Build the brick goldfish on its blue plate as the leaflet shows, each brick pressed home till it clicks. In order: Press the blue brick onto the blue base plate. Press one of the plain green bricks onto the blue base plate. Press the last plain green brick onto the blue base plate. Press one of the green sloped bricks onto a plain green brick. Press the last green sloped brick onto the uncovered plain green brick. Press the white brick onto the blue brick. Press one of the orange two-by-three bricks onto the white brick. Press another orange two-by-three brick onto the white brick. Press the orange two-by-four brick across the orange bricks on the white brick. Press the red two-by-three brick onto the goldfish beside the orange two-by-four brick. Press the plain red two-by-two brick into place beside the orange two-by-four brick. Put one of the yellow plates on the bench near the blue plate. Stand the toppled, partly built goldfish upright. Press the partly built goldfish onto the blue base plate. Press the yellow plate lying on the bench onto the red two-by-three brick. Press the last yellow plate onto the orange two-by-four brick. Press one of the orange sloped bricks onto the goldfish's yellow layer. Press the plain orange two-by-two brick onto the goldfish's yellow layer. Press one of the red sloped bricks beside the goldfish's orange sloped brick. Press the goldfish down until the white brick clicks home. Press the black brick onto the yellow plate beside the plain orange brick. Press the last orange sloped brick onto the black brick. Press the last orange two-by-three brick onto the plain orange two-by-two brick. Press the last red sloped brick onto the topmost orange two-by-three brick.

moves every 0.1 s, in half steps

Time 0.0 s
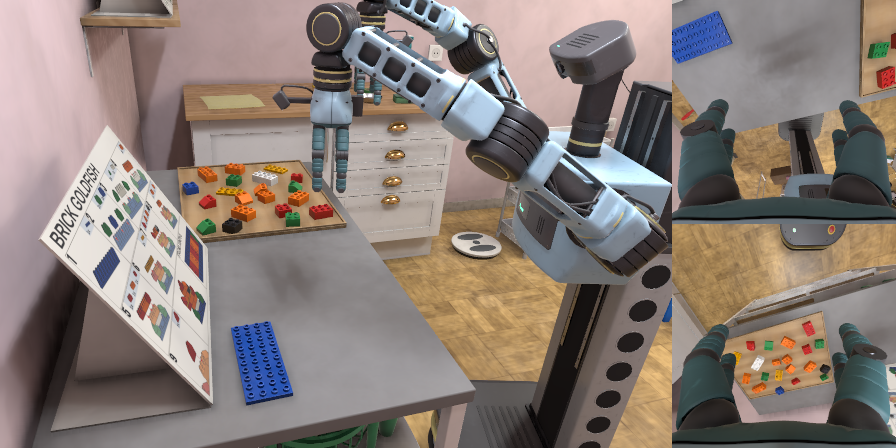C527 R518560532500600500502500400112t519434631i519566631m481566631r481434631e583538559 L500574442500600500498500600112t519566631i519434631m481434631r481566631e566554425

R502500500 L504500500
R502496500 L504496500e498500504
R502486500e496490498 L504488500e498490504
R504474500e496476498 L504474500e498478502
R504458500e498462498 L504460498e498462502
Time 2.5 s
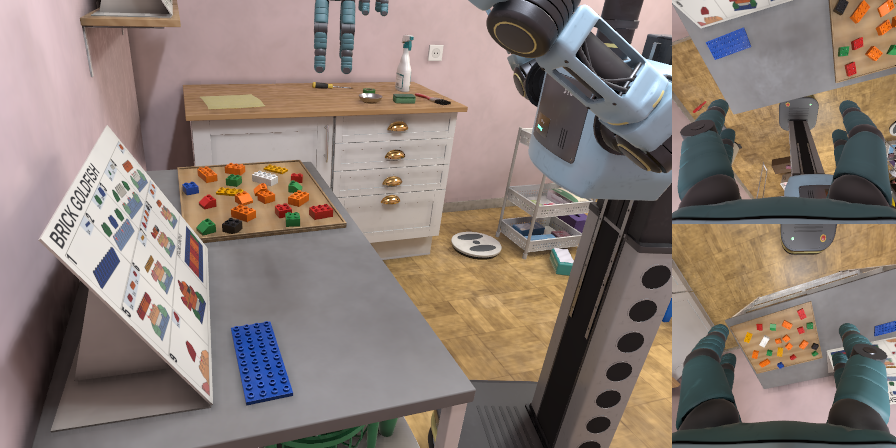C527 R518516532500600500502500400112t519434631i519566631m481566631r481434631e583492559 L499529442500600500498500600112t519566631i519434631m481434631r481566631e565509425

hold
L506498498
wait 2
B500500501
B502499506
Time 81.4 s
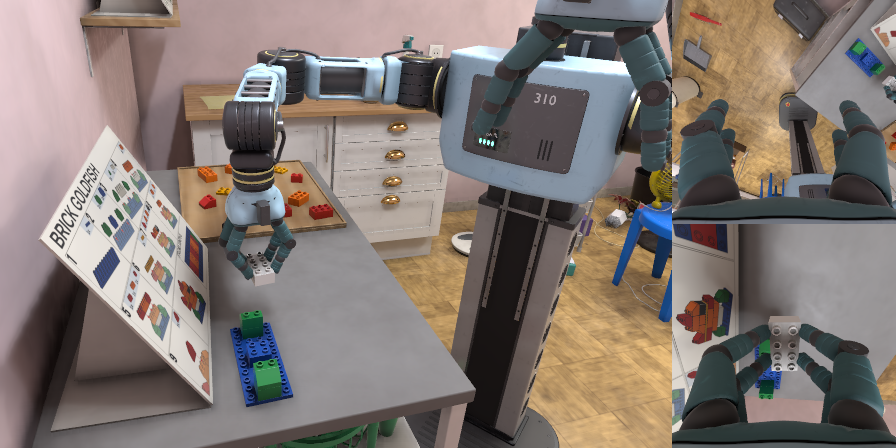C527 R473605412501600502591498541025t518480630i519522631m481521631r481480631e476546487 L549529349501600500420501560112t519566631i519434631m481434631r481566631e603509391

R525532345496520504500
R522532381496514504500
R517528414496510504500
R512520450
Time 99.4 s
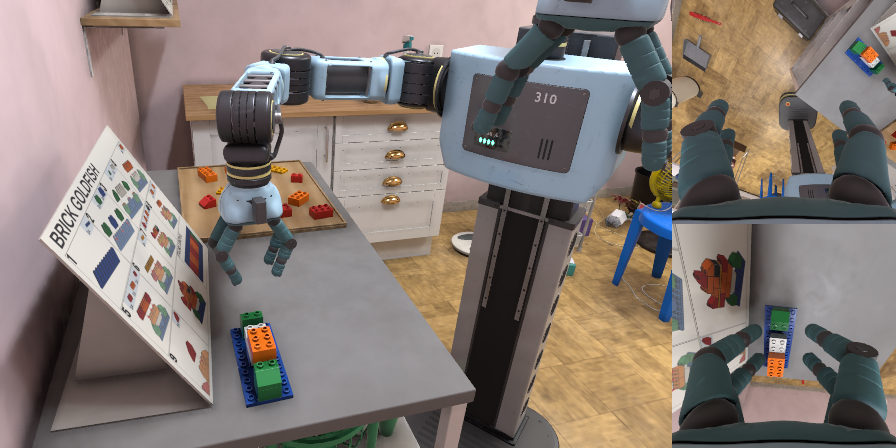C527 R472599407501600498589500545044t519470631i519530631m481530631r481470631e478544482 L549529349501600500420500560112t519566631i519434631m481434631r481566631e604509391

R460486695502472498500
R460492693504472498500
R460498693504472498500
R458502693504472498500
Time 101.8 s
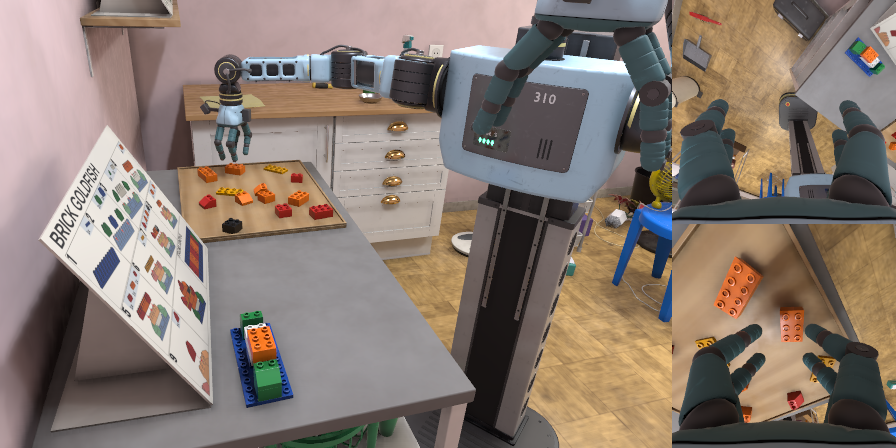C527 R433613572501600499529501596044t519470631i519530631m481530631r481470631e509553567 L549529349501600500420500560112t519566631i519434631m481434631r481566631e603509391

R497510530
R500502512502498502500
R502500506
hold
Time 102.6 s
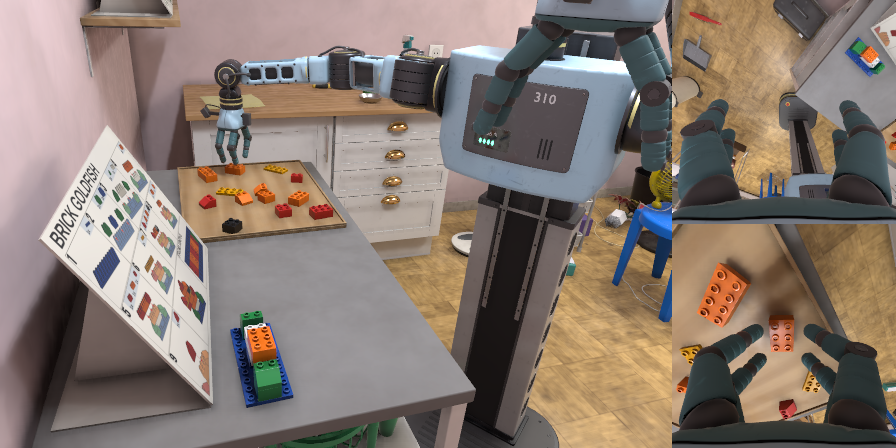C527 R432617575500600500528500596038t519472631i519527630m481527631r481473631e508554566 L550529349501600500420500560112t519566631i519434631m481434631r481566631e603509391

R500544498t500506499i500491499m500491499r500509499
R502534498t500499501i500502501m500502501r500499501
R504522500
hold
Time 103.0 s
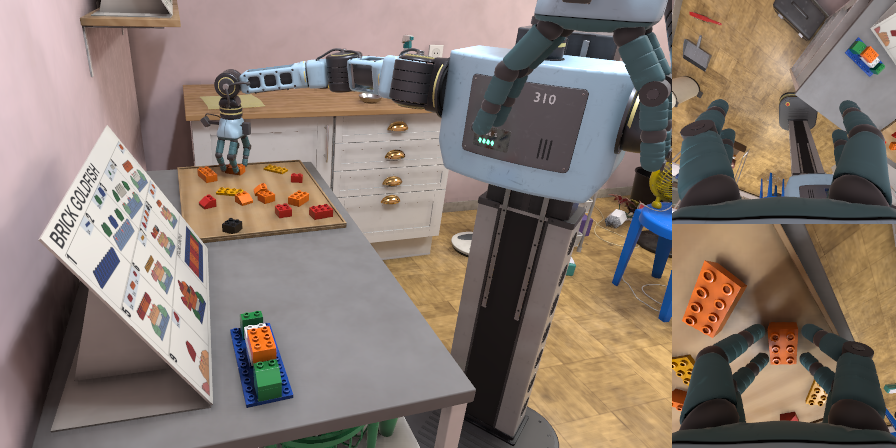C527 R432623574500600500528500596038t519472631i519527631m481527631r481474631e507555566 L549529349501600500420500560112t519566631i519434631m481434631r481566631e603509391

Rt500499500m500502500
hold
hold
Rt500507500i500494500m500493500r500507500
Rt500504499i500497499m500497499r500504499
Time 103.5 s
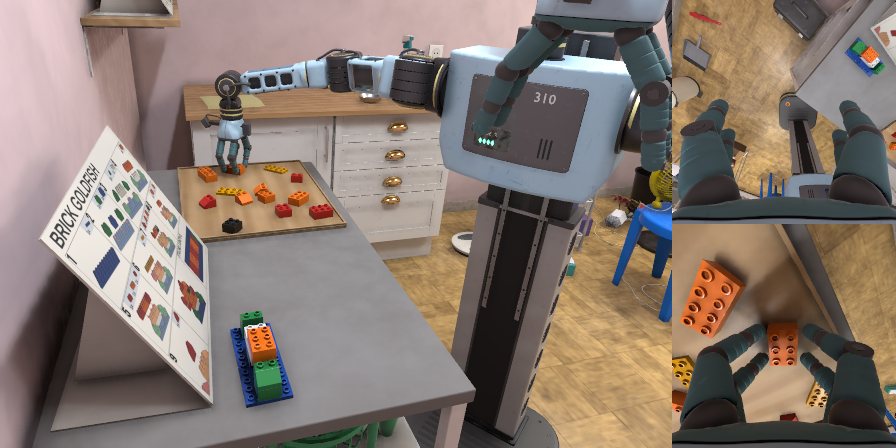C527 R432623574500600500528500596034t519475631i519526631m481525631r481475632e507555566 L550529349501600500420500560112t519566631i519434631m481434631r481566631e603509391

Rt500509498i500486497m500486497r500515496
Rt500505500i500495500m500495500r500506500
Rt500499500i500500501m500500501r500501500
Rt500507498i500489497m500488496r500513496
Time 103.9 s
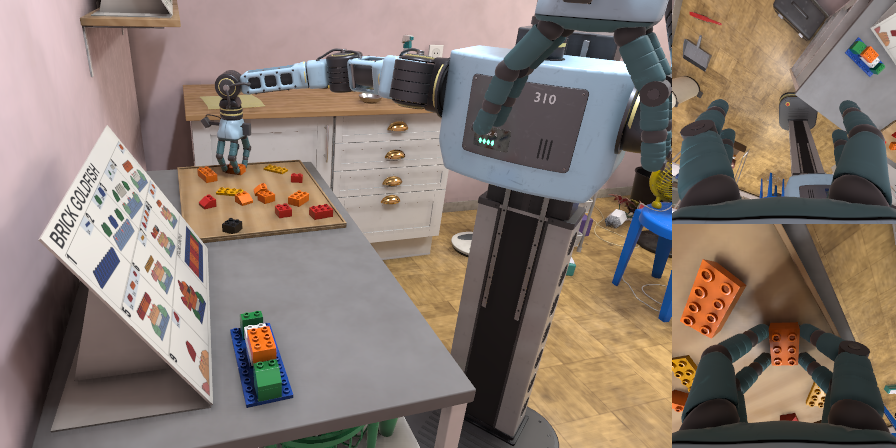C527 R432623574500600500528500596030t519477631i519523631m481523631r481478631e507555566 L550529349501600500420500560112t519566631i519434631m481434631r481566631e603509391

Rt500515494i500476490m500475489r500525489
Rt500520492i500469485m500468485r500531485
hold
R502498500
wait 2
R504472498
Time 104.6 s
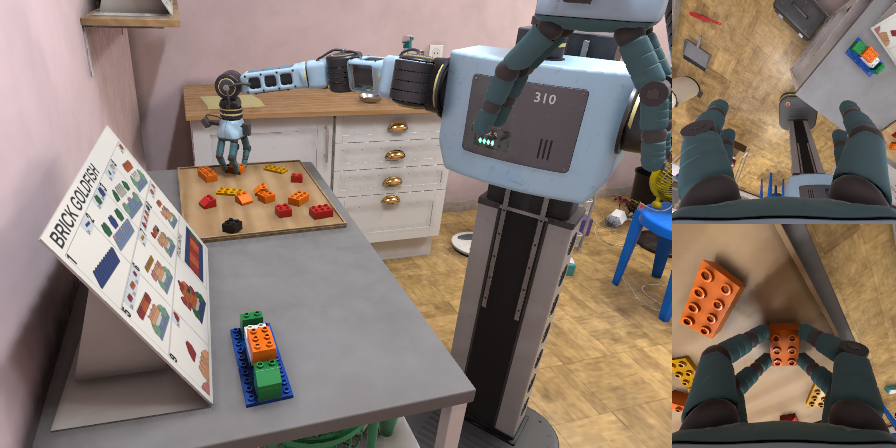C527 R432623574500600500528500596025t519479630i519521630m481521630r481480631e507555566 L550529349501600500420500560112t519566631i519434631m481434631r481566631e603509391

R506446488500502500500
R513416456500506500500
R523400419500512500500e526482515
R532402377500518500500e524488513
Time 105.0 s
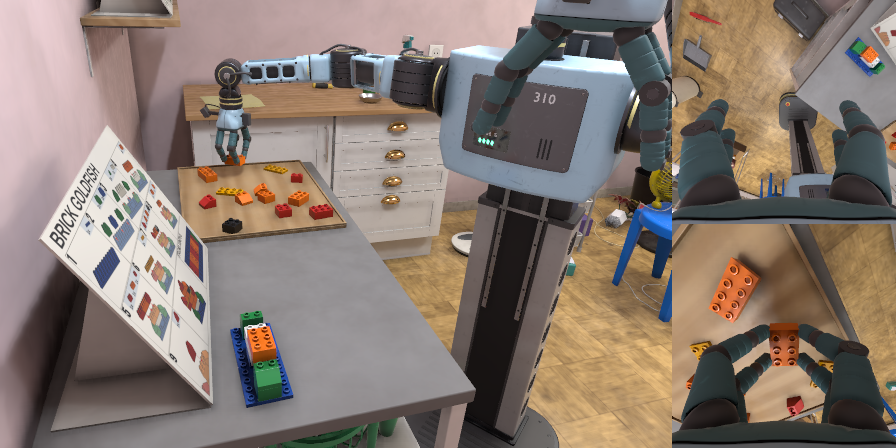C527 R433613569500600500530500595025t519479630i519521630m481521630r481480631e510552568 L549529349501600500420501560112t519566631i519434631m481434631r481566631e603509391

R541416349500524500500e520492511
R545434331500526500500e504496502
R548450323498528500500e490496496
R548462317498528498500e474498487
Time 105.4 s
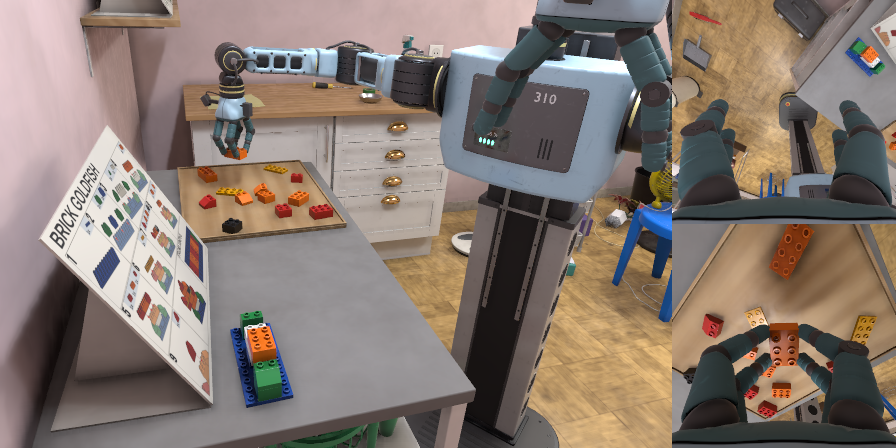C527 R439602545499600501542500591025t519479630i519521630m481521630r481480631e512551569 L550529349501600500420500560112t519566631i519434631m481434631r481566631e603509391

R548470315498528498500e457498477
R548476313498528498500e443496468
R550482312498528498500e431494458
R550486312498528498500e422494445
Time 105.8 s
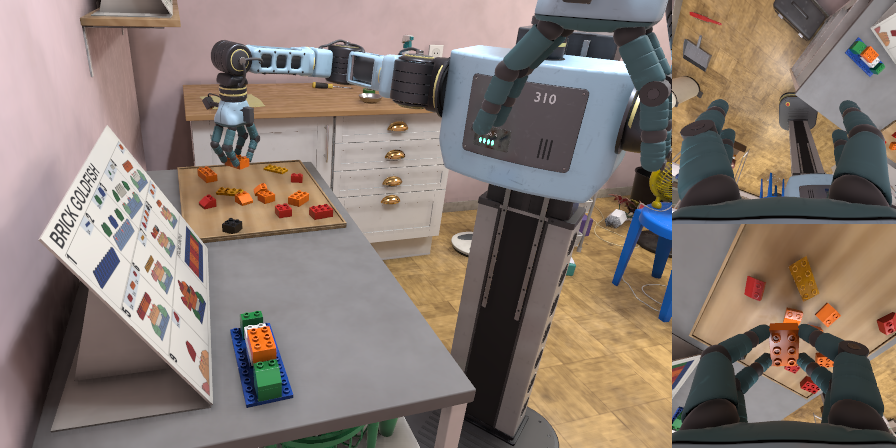C527 R445598517499600501555500583025t519479630i519521630m481521630r481480631e505550565 L549529349501600500420500560112t519566631i519434631m481434631r481566631e603509391

R550490312498528500500
R550494312498528500500
R550498312498530500500
R550500312496530500500
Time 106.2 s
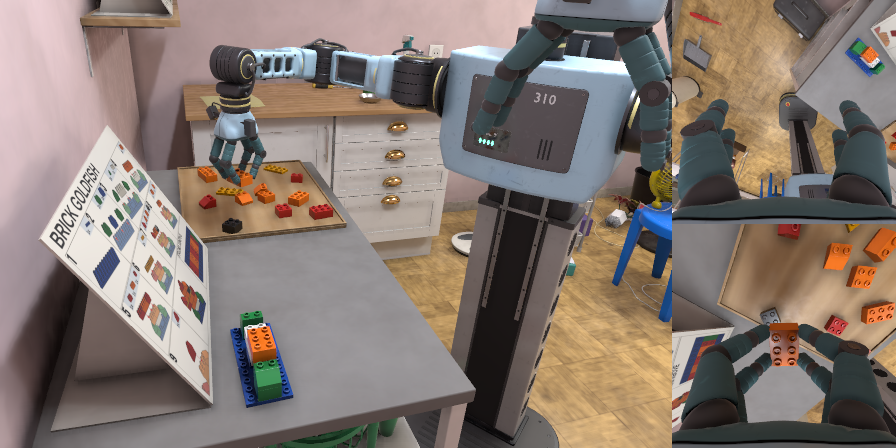C527 R452597488499600501567499574025t519479630i519521630m481521630r481480631e492549554 L549529349501600500420501560112t519566631i519434631m481434631r481566631e603509391

R550502312496530500500
R550504312496528500500
R550506312498528500500e433488348
R550508312498528500500
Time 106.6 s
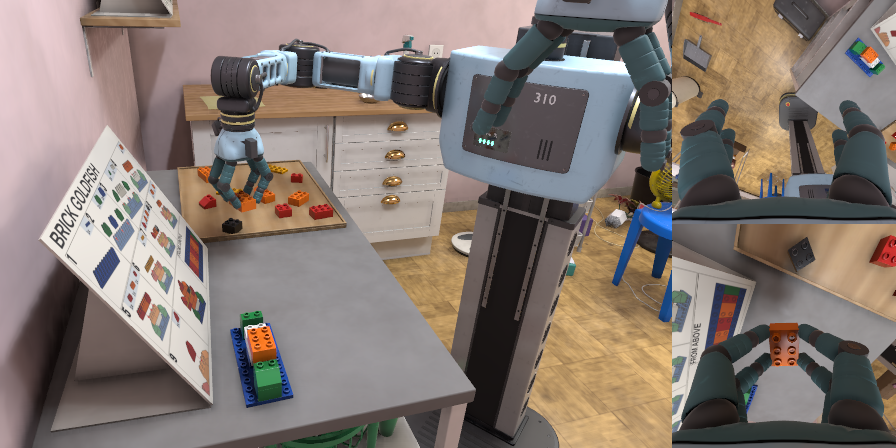C527 R459598460500600501578500563025t519479630i519521630m481521630r481480631e479547534 L549529349501600500420501560112t519566631i519434631m481434631r481566631e603509391

R550510312498528500500
R550512312498530502500
R550516313498530502500
R550520313496530502500
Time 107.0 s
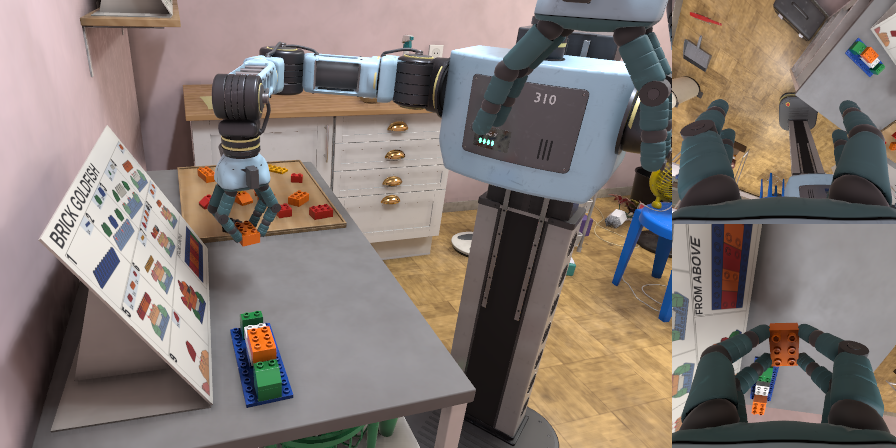C527 R466600431500600501586499550025t519479630i519521630m481521630r481480631e473546507 L549529349501600500420501560112t519566631i519434631m481434631r481566631e603509391

R550522316496528502500
R547524329496526502500
R543526347498522502500
R534526383498518502500
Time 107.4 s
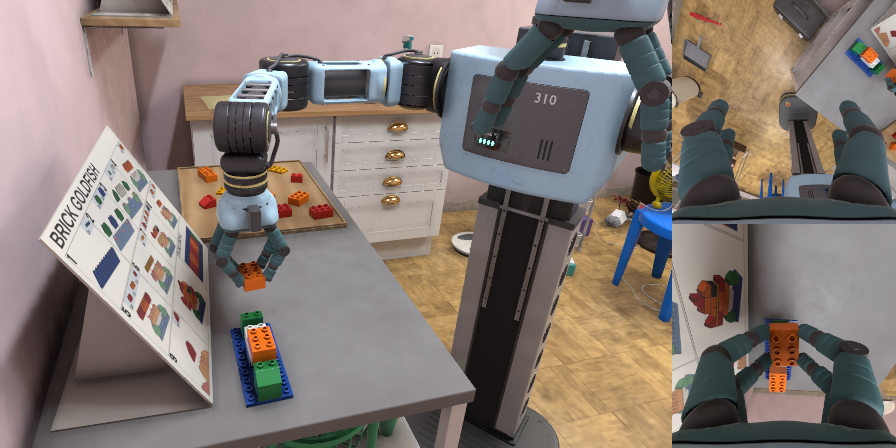C527 R472603405500600501593499538025t519479630i519521630m481521630r481480631e478548481 L549529349501600500420500560112t519566631i519434631m481434631r481566631e604509391

R525524417496514502500
R516518452
R509510476
hold
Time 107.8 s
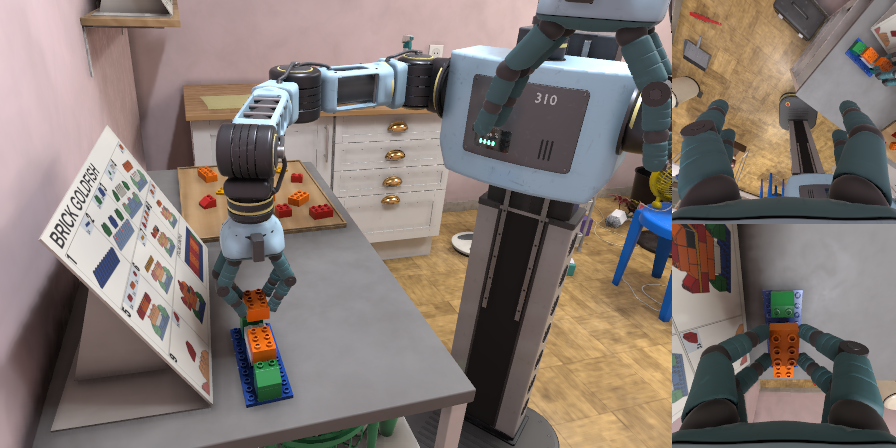C527 R475607394500600500595500532025t519479630i519521630m481521630r481480631e484549470 L550529349501600500420500560112t519566631i519434631m481434631r481566631e604509391

hold
hold
hold
R502504502
R500512502500502498500
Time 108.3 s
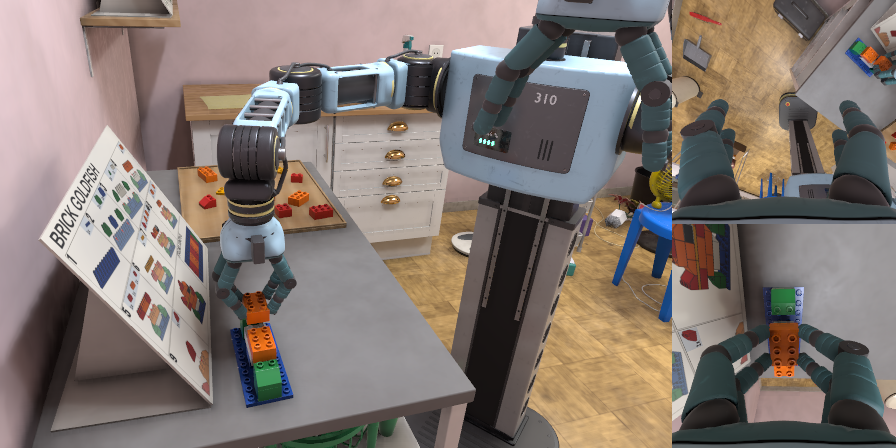C527 R475607393500600500595500532025t519479630i519521630m481521630r481480631e484549470 L550529349501600500420500560112t519566631i519434631m481434631r481566631e604509391

R500520502
R500526500
R502526500
R502520500
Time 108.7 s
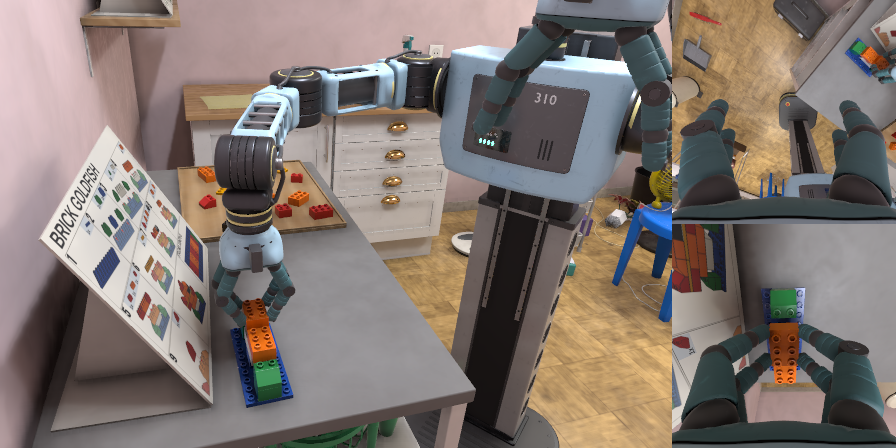C527 R475611393501600500595499531025t519479630i519521630m481521630r481480631e484551470 L549529349501600500420500560112t519566631i519434631m481434631r481566631e604509391

R502512502
hold
hold
hold
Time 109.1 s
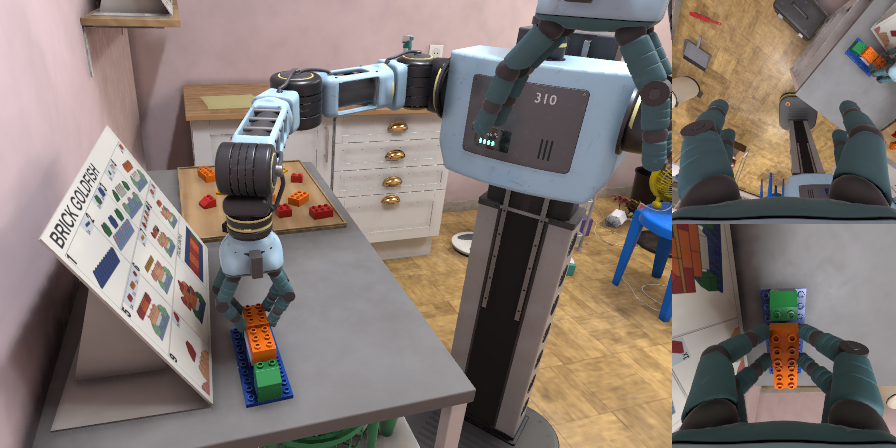C527 R475613393501600500595499531025t519479630i519521630m481521630r481480631e484552470 L550529349501600500420500560112t519566631i519434631m481434631r481566631e604509391

hold
R504500502t500518494r500530485
R504502502498500500500
R504504502
R502506502
R502506502
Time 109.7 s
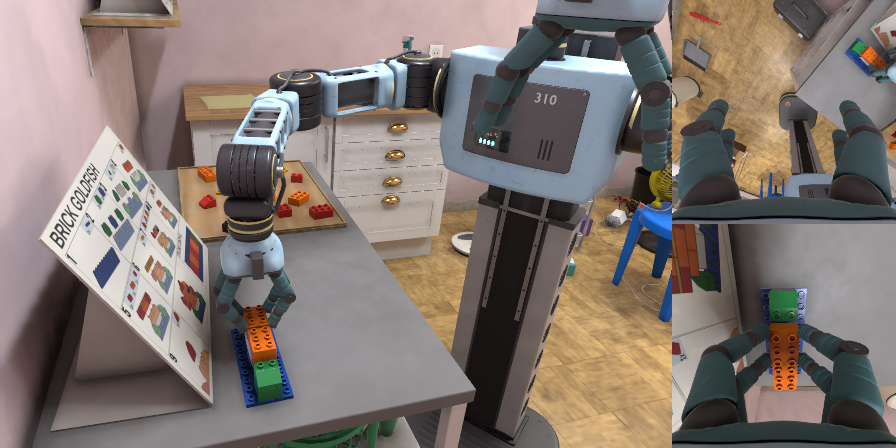C527 R475613393501600499595500531025t519479630i519521630m481521630r481480631e484552470 L550529349501600500420500560112t519566631i519434631m481434631r481566631e604509391

R502508500
R502512500502500500500
R502516498504500500500
R502520496
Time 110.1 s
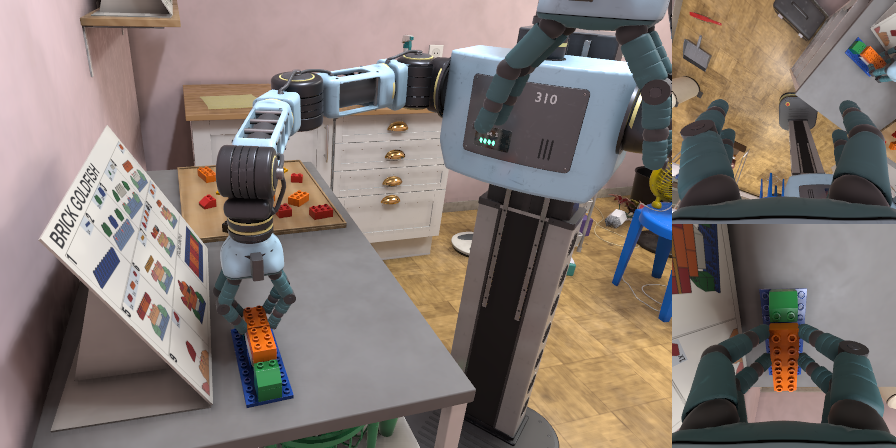C527 R475614393501600500595499531025t519479630i519521630m481521630r481480630e484552470 L550529349500600500420500560112t519566631i519434631m481434631r481566631e603509391

R502522496
R502518496
R502518498
R502512500t500519492m500470486
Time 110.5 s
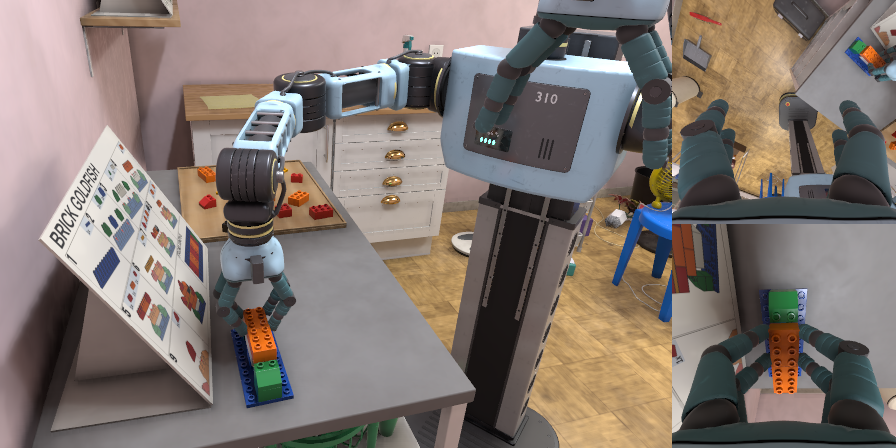C527 R475614393501600500595499531025t519479630i519521630m481521630r481480630e485553468 L550529350500600500420500560112t519566631i519434631m481434631r481566631e603509391

R502506502
R502502502498500498500
R502500504
hold
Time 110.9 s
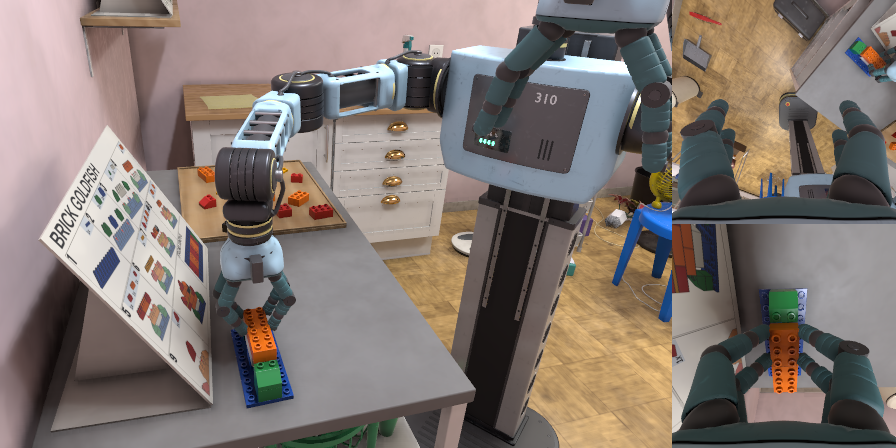C527 R475614393501600499595499531025t519480630i519521630m481521630r481480630e485553469 L550529349501600500420500560112t519566631i519434631m481434631r481566631e603509391

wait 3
R502500502t500509497i500484494m500484494r500516494
Rt500501500i500501500m500501500r500501500
Rt500498500i500502500m500502500r500498500
R502498502t500496500i500504500m500504500r500496500
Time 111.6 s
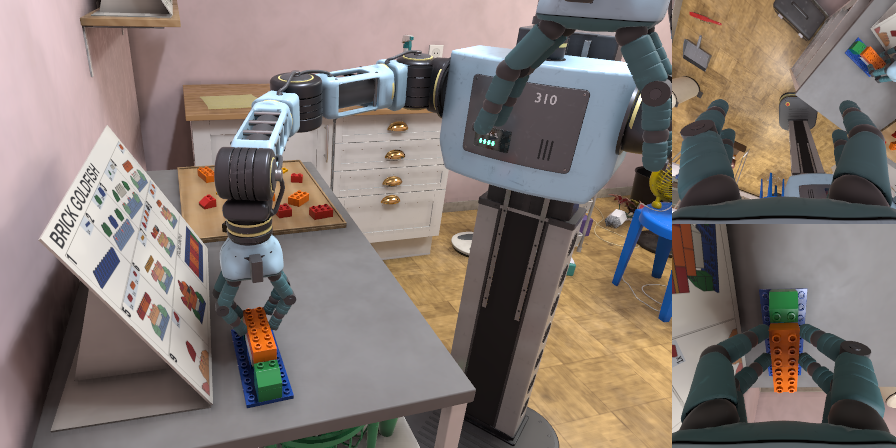C527 R475614393502600499595499531029t519478630i519523631m481524631r481478631e484553470 L550529349501600500420500560112t519566631i519434631m481434631r481566631e604509391

R502490502t500493500i500506500m500506500r500492500
R502476504t500492501i500506500m500506500r500492500
R498450514t500495501
R491428532500498500500r500497500
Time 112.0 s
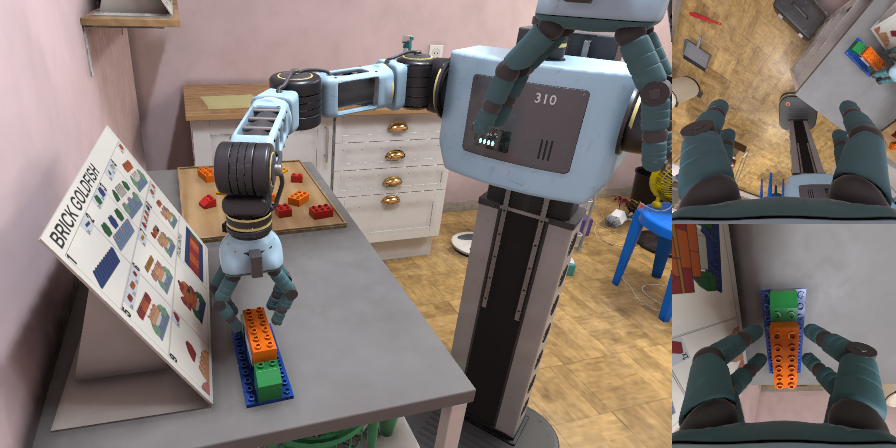C527 R475611394502600499595499531042t519470631i519529631m481529631r481471631e484552470 L549529349501600500420500560112t519566631i519434631m481434631r481566631e604509391

R476420573500496500500e464462569
R462428617500494500500e450464610
R449446652500492500500
R442462674502492500500
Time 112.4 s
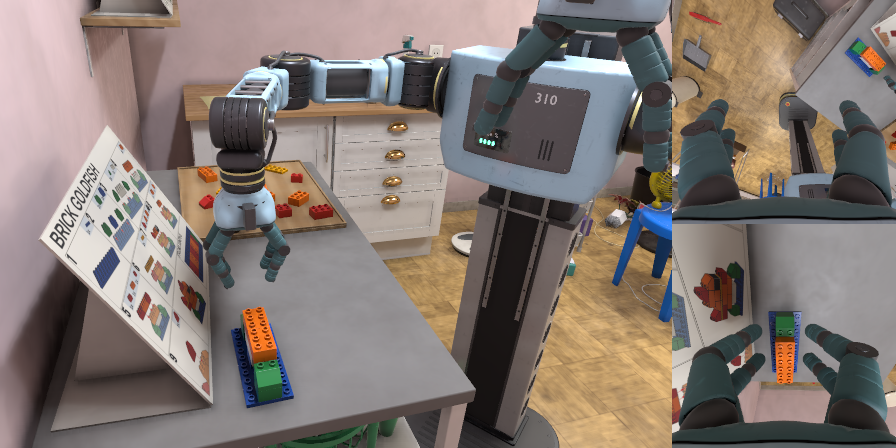C527 R470600407501600498594500533044t519470631i519530630m481530631r481470631e477546485 L550529349500600500420500560112t519566631i519434631m481434631r481566631e604509391

R440476682502490500500
R440486684502490500500
R440494684502490498500
R440500684504490498500
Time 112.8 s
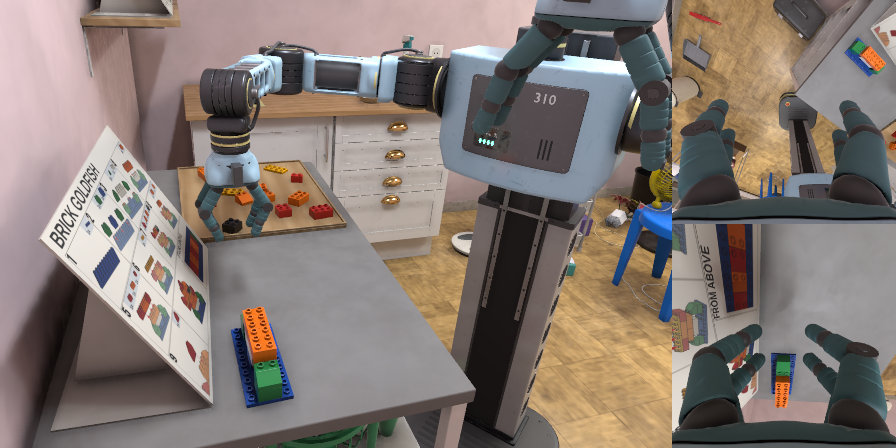C527 R460597435500600498592501538044t519470631i519530630m481530631r481470631e473546512 L549529349501600500420500560112t519566631i519434631m481434631r481566631e603509391

R440504684504492498500
R440506684504492500500
R440508684502492500500
R442510684502490500500
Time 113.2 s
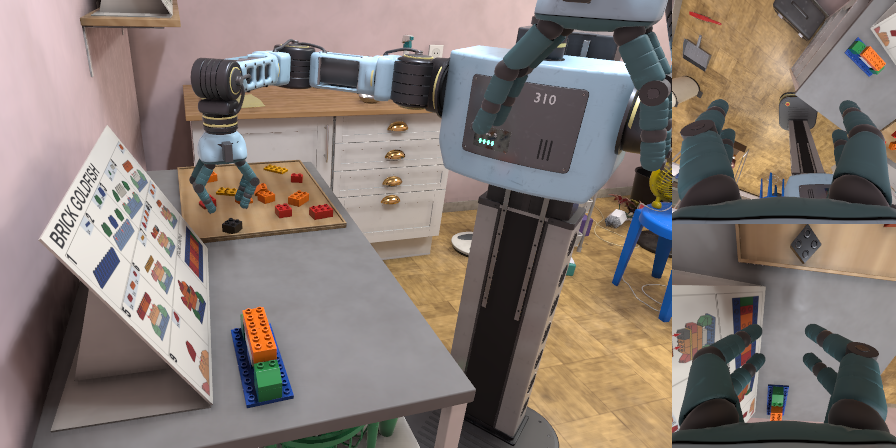C527 R450598463501600499591500542044t519470631i519530630m481530631r481470631e479548534 L549529349501600500420500560112t519566631i519434631m481434631r481566631e603509391

R442514684502490500500
R440516682502490500500
R440518682502492500500e561506580
R440518682502492500500e558508566 Le498502500
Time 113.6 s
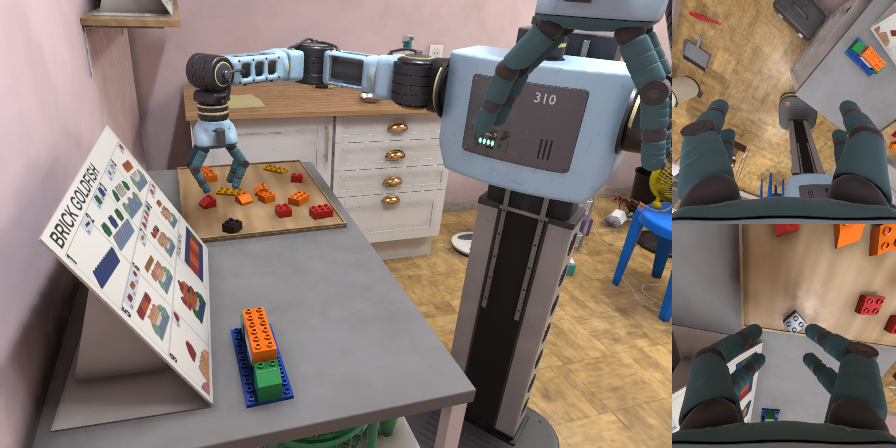C527 R441601490501600498588500547044t519470631i519530630m481530631r481470631e489548550 L550529349500600500420500560112t519566631i519434631m481434631r481566631e603509391

R440520684502492502500e550508554
R440522684502490502500e543506543
R442524684502490502500e533504531
R442526682502490502500e521504519
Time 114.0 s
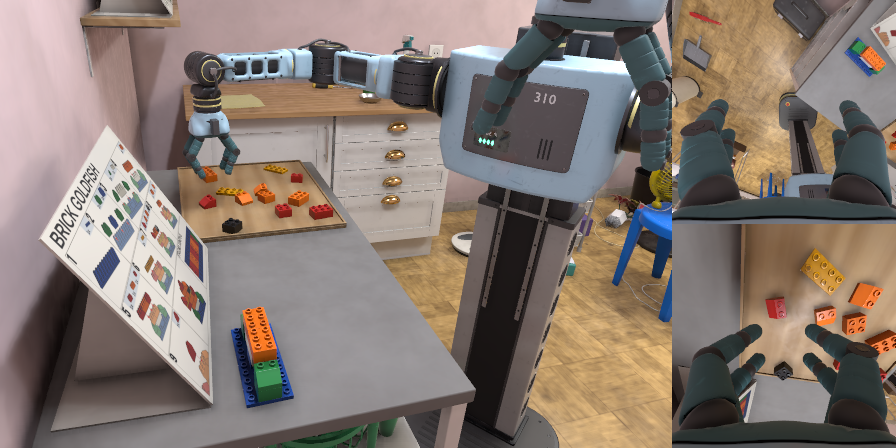C527 R431604518501600498586500551044t519470631i519530630m481530631r481470631e496549558 L550529349501600500420500560112t519566631i519434631m481434631r481566631e603509391

R440530682502492502500e508502506
R442532680502492502500e492504494
R447532668504492502500
R453532651
